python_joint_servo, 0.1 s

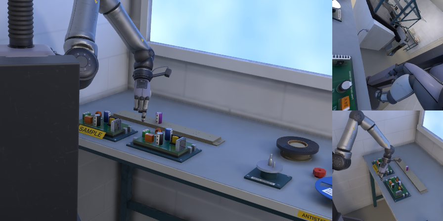R joints 144 10 -56 122 4 -59 139, 170 -400 136, 1 -1 -100, -93 37 -1, 25, tips 12 13 104, 13 66 106, 5 36 62, -8 34 55. Torso joints 832. Base. Camera -1438 174 715, 88 -36 -31, -36 -93 6
arm.servo_j([2.506, 0.169, -0.981, 2.131, 0.068, -1.035, 2.434])
arm.gripper.move(0.025)
arm.move_thumb(0.012, 0.013, 0.104)
arm.move_index(0.013, 0.066, 0.106)
arm.move_middle(0.005, 0.036, 0.062)
arm.move_ring(-0.008, 0.034, 0.055)
torso.move(0.832)
base.move(0.000, 0.000, 0.000)

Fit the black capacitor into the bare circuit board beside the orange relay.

arm.servo_j([2.564, 0.082, -0.982, 2.211, 0.069, -1.067, 2.441])
arm.move_thumb(0.013, 0.013, 0.104)
arm.move_middle(0.005, 0.037, 0.061)
